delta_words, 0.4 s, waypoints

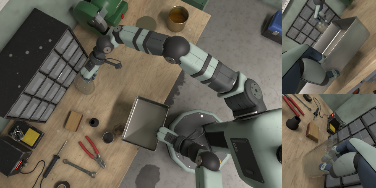R -210 844 247, -13 99 -10, -73 -16 -66, 1, tips 13 31 104, 18 47 105, 3 43 105, -11 45 102. L 95 843 18, -21 97 14, 86 25 -45, 0, tips 13 -29 104, 18 -40 105, 5 -40 103, -10 -37 102. Camera 965, 2 98 21, 100 -2 0

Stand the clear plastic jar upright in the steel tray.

R right 50 up 74 near 21 tipaway 1 ccw 5 tipright 1 close 1t501511496i500494498m500498499r500498499 L right 1 up 1 tipaway 0t503475488i498513494m499506496r500504498
